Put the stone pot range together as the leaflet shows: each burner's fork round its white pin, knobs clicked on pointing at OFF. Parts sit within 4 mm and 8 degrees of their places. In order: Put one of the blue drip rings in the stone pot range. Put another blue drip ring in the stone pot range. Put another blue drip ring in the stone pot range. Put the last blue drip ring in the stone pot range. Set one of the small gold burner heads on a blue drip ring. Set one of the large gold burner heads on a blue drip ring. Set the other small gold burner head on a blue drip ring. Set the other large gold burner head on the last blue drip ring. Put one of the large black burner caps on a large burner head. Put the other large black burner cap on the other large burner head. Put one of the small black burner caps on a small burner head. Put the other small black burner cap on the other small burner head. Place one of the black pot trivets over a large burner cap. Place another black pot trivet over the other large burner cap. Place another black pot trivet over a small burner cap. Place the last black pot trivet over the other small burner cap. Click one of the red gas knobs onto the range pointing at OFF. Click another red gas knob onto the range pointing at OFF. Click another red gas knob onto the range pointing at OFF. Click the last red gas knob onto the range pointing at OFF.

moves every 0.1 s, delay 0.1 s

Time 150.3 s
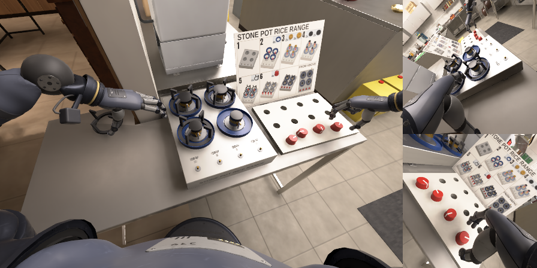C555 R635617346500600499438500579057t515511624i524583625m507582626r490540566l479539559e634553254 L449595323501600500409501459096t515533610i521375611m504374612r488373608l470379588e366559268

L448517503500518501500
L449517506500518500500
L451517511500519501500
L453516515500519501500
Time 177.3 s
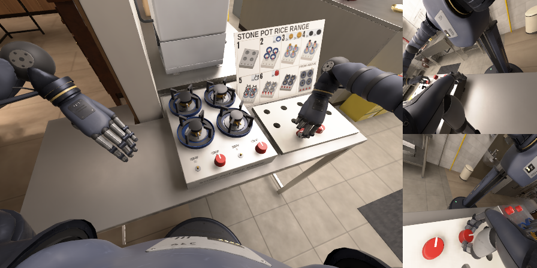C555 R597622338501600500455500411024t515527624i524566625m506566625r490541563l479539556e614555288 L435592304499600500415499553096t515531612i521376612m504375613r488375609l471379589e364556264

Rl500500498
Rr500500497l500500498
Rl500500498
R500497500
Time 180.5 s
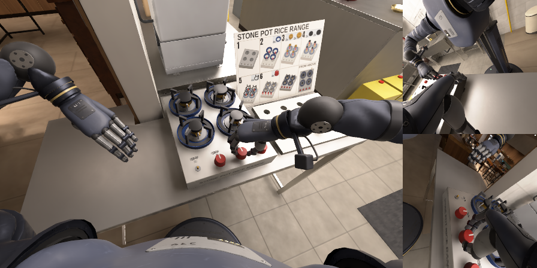C555 R530607308498600503405497531024t514527624i524566625m506566625r490543556l478542551e627543271 L435592304499600500415499553096t515531612i521376612m504375613r488375609l471379589e364556264

R501508500
R501511500
R501513500
R501512500
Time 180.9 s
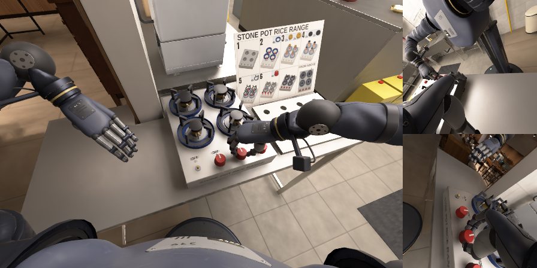C555 R530608308497600504405496531023t514527624i524565625m506566625r490543556l478542551e627544272 L435592304499600500415499553096t515531612i521376612m504375613r488375609l471379589e364556265

R501511500
R501506500
R501501500
R501498500
R501496500
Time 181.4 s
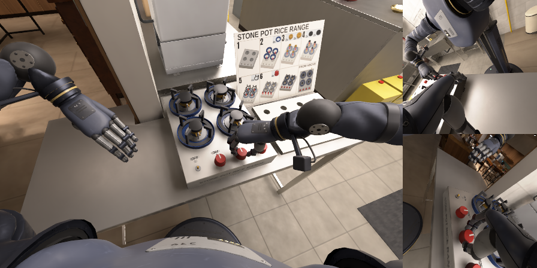C555 R530608308498600503405497531024t514527623i524565625m506566625r490543556l478542551e627544271 L435592304499600500415499553096t515531612i521376612m504375613r488375609l471379589e364556264

R500496500
hold
Rt503524492i498486496m499487494
hold
Rt502518495i498490497m500490496
R500496500t501506499i499497499m501497499
Rt500499500i500501500m501501500
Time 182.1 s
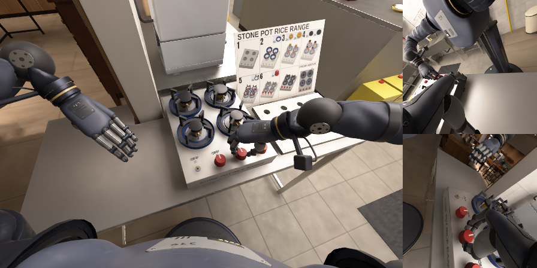C555 R530608308498600503405497531024t514527624i524565625m506566625r490543556l478542551e627543271 L435592304499600500415499553096t515531612i521376612m504375613r488375609l471379589e364556264

Rt500498500i500502500m500502500
Rt500498500i500503500m500503500
Rt500497500i500504500m500504500
R500499500t500489500i500511500m500511500r500499502l500499504
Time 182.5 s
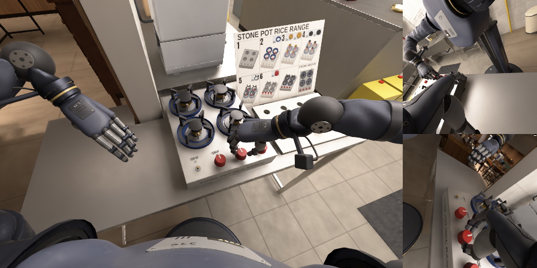C555 R530607308498600503405497531029t514524624i524568626m506569626r490543556l478542551e627543271 L435592304499600500415499553096t515531612i521376612m504375613r488375609l471379589e364556264

R500492500t500490500m500510500r500498506l500499503
R502485500500501500500r500499504l501498506
R512484504500505500500r500499503l500500503
R523489509500511500500t501499500r500500502l500500503e509495479
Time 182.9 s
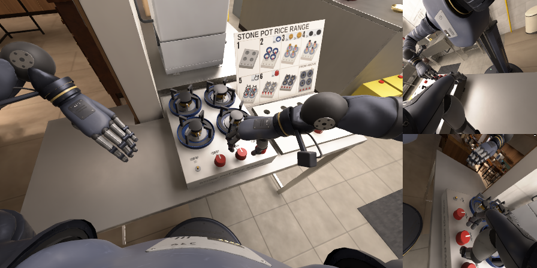C555 R531603308498600503405497532049t514514624i524579626m507579626r490541561l478540554e627542270 L435592304499600500415499553096t515531612i521376612m504375613r488375609l471379589e364556264

R536496515500519500500l500500502
R546502519499525499500r500500502
R551507521499528499500r500500502
R551508521499530500500r500500502l501500501
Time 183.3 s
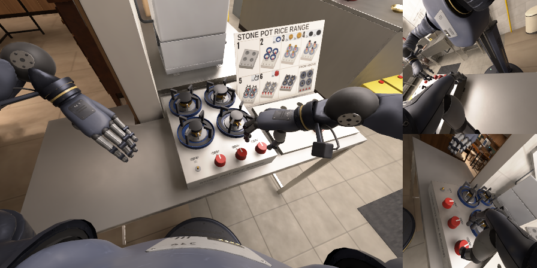C555 R545601314499600503417497555051t515514624i524579626m507580626r490541563l478540558e633543257 L435592304499600500415500553096t515531612i521376612m504375613r488375609l471379589e364556264

R551508521499531500500r500500502
R551508522500531499500
R550508522500531499500l500499501
R550508522500531499500r500499501
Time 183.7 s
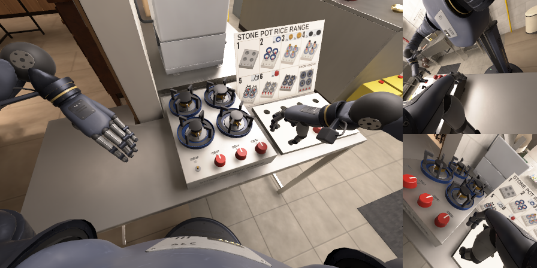C555 R568604323500600502450498586051t515513624i524579626m507580626r490541565l479540559e636547245 L435592304499600500415499553096t515531612i521376612m504375613r488375609l471379589e364556264

R551508522499531499500
R551508522499531500500e500499499
R551508522500531500500e499497504
R550508522500531499500
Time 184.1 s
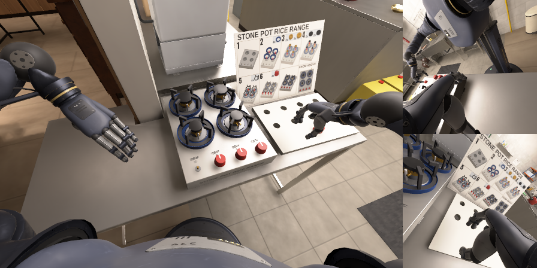C555 R590608332500600500494500600051t515513624i524579626m507580626r490540566l479539560e637548242 L435592304499600500415499553096t515531612i521376612m504375613r488375609l471379589e364556264

R547510521500528499500
R543512519500525500500
R532513514500518500500
R519512509500511499500
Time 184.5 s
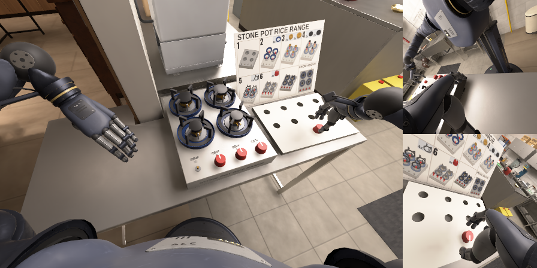C555 R610612341500600500536500593051t515513624i524579626m507580626r490540566l479539560e636548246 L435592304499600500415499553096t515531612i521376612m504375613r488375609l471379589e364556264

R509507504500506499500
R502502501
hold
hold
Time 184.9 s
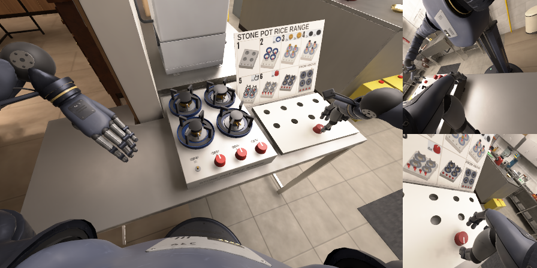C555 R616616343500600500546500589051t515513624i524579626m507580626r490540566l479539560e636548249 L435592304499600500415499553096t515531612i521376612m504375613r488375609l471379589e364556264

R499507500t500504500i499495500m500495500
R499514500t500512500i499488500m500487500
R500516500t500512500i500487500
R500512500t500511500i500487499m500487499
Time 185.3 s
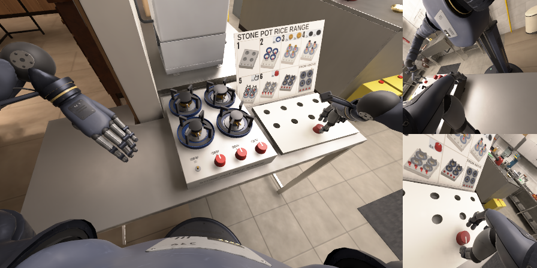C555 R616619343500600500546500589042t515517624i524574626m507575626r490540566l479539560e636549250 L435592304499600500415499553096t515531612i521376612m504375613r488375609l471379589e364556264

R500507500t500510500i500494499m500494499
Rt500501499i500498499m500498499
Rt501512497i499495499m499495498r500501498l500501498
Rt502521493i498490497m499490496r500500497l501500497
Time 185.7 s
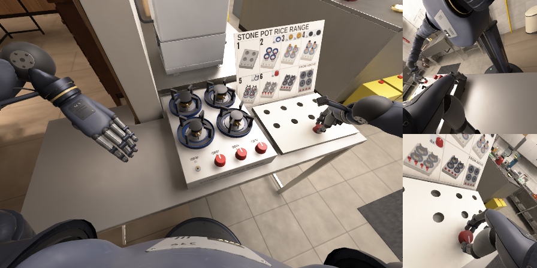C555 R616622344501600500546500589027t515524624i524566625m507566625r490540566l479539560e636550251 L435592304499600500415499553096t515531612i521376612m504375613r488375609l471379589e364556264

Rt502524492i498488496m499489495r500500497l501501497
Rt503525492i498487496m500487495r500500497l501501497
Rr500500497
Rr500500497l500500498
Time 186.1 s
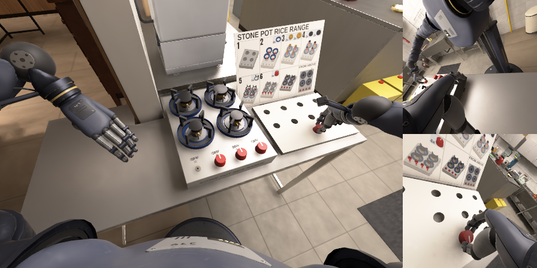C555 R616622344501600500546500589024t515526624i523564625m506566625r490540562l479540556e636550250 L435592304499600500415499553096t515531612i521376612m504375613r488375609l471379589e364556264

Rr500500497l500500498
R500501499
R500498499r500501497l500501498
R500493499500499500500
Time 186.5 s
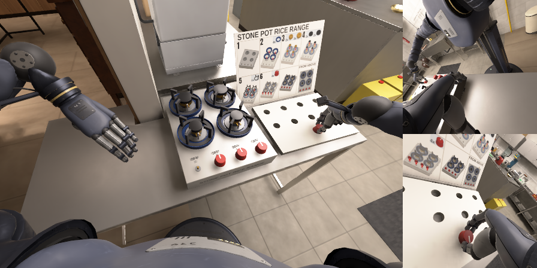C555 R616622344501600500546500589024t515526624i524564625m506566625r490540559l479540553e635550250 L435592304499600500415499553096t515531612i521376612m504375613r488375609l471379589e364556264

R496483499500494500500
R490475497500487500500r500501499l500501498
R481473492500478500500
R471475488500471501500
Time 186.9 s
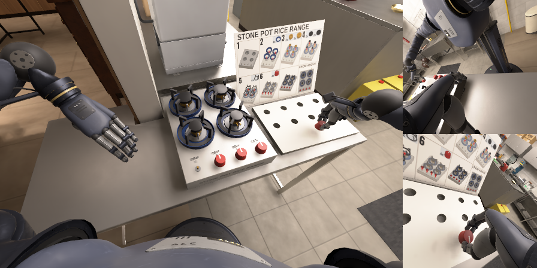C555 R612614342501600500533500594024t515526624i524564625m506565625r490541557l478541551e636549247 L435592304499600500415499553096t515531612i521376612m504375613r488375609l471379589e364556264

R463479486500466501500r499501499
R458483484500464500500e501496490
R456487483500463500500e500495495
R455489482500463501500
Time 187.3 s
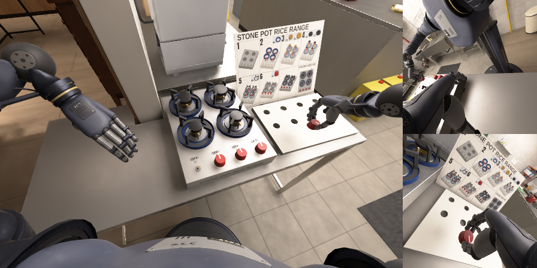C555 R596606336501600501483500598024t515526624i524564625m506565625r490542556l478542551e637549241 L435592304499600500415499553096t515531612i521376612m504375613r488375609l471379589e364557264

R454492482499463501500
R453493482499463500500
R453495481500463501500
R453496481500463501500
